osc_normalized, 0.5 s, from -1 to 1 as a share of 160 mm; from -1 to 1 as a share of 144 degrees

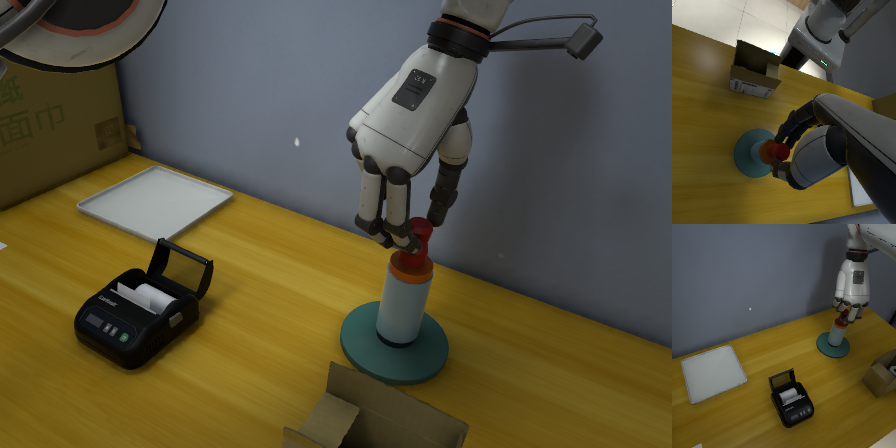R 701 -1 948, 30 -3 -95, -95 9 -30, 29, tips 21 43 176, 34 92 177, 9 94 177, -15 61 79, -31 60 72. Camera 260 -281 1262, 61 58 -54, 73 -68 10

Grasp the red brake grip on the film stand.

[0.009, -0.001, 0.008, 0.001, -0.004, 0.213, 0.41, 0.001, -0.042, 0.007, 0.000, 0.024, 0.006, 0.000, 0.024, 0.000, 0.003, -0.026, 0.064, 0.003, -0.022, 0.054]
